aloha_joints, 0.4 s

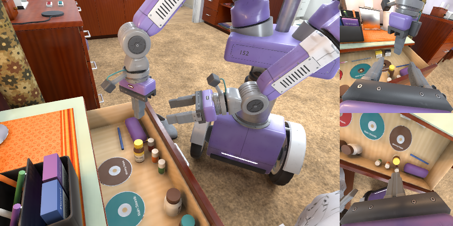R joints -3 66 -50 81 40 43 143, 498 -375 211, 0 0 -100, -21 -98 0, 0. L joints -11 88 13 83 117 37 -3, 475 -276 235, 26 -92 -31, -96 -27 0, 66. Torso joints 76. Camera 918 -128 596, -74 -26 -62, -36 93 4
[-0.194, 1.529, 0.227, 1.442, 2.044, 0.642, -0.061, 0.70, -0.053, 1.154, -0.876, 1.406, 0.695, 0.750, 2.498, 0.00, 0.076]

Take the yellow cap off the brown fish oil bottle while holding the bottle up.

[-0.137, 1.432, 0.207, 1.608, 2.132, 0.698, -0.165, 0.70, 0.069, 1.337, -0.818, 1.215, 0.732, 0.718, 2.520, 0.53, 0.076]
